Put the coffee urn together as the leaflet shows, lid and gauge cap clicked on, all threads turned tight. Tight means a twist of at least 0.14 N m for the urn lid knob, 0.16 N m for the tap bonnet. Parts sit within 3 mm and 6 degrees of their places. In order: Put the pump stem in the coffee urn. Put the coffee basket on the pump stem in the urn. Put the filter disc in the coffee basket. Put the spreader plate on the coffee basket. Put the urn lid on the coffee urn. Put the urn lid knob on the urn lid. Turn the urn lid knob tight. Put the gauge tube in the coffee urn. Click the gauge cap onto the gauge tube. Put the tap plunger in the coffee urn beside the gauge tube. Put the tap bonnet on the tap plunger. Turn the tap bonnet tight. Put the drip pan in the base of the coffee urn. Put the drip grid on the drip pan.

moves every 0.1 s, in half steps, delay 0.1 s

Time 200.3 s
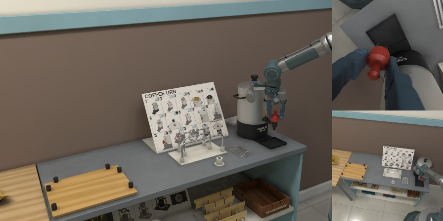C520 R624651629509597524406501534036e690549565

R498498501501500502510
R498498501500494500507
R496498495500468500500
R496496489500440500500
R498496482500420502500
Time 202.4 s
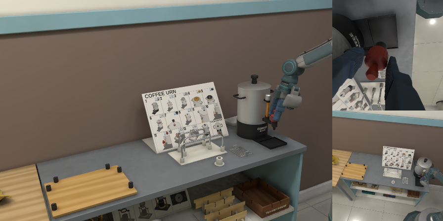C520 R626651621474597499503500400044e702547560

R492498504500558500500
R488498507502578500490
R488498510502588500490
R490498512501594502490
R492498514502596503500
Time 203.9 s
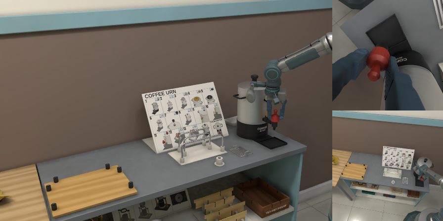C520 R624652628509597524406501534036e690549565

hold
R499498503501498502510
R497498503501494502508
R496498499501468502500
R495498491500440500500
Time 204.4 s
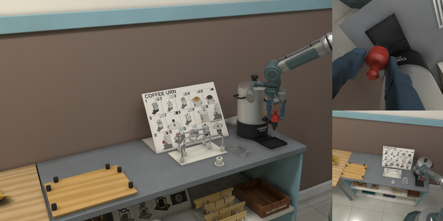C520 R623652629508597524405500530044e690550565

R497494482500418500500
R500496480500408500500
R503498480500404500500
R504498481500404500500
R508496482500406500500
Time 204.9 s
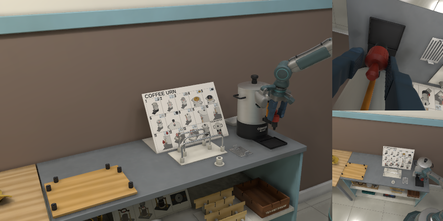C520 R622652624486597522417500444044e700547559

R509498482498406499500
R512498484499408499500
R513498488498408501500
R515498490500418500500
R513498494500434500500
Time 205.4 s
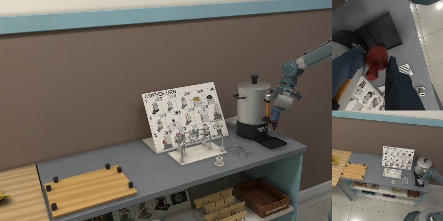C520 R625652621474596505480500402044e703547559

R509498495500460500500
hold
R502498498500498498500
hold
R502498500500500500460
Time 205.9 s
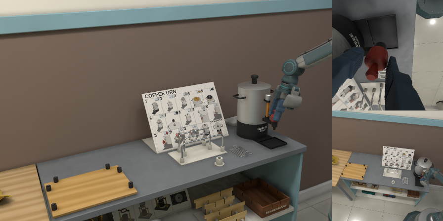C520 R626651620474597499504500400044e702547560

R502498500500500500460
R500496502500502500460
R496496502500526500490
R492496504500554500490
R490496508500576500490
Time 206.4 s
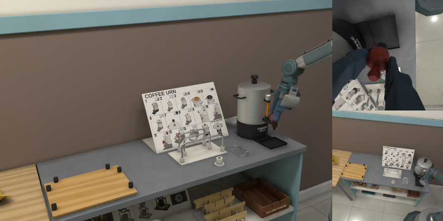C520 R626652621474597502491500400036e702547560

R489496510502586502500
R489496512503592501500
R492496515501594502500
R495496517501596502500
R498496517501596501500
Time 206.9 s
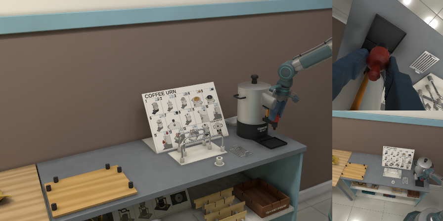C520 R623652625487597521414500448036e699547560

R500496516503596502500
R502496518504594501500
R505496515502584500500
R506496512502568502500
R505496507502542502500
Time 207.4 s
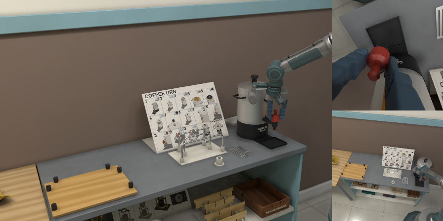C520 R624652628506597524402501521036e692549564

R501496504502516501500
R501496502
hold
R501496502501500502510
R499496503501500502507
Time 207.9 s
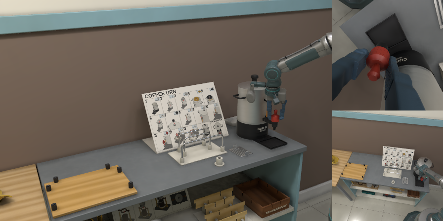C520 R624652629509597524406500534038e690550565

hold
R498498494500478500500
R496498489500448500500
R497498484500424500500
R499496482500410500500
